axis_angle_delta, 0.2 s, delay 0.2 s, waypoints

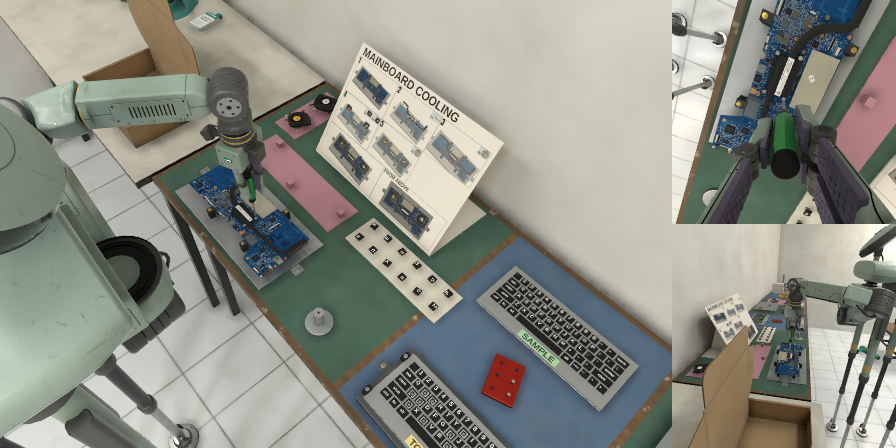R 537 160 150, 0 0 -100, 92 39 0, 20. Base. Camera 227 -493 974, 38 45 -81, 76 -65 0

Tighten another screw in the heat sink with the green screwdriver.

position: -0.1 0.1 -0.4; rotation: 0.00 0.00 -1.00 24.0; gripper: 0.0
base: 0.0 0.0 0.0
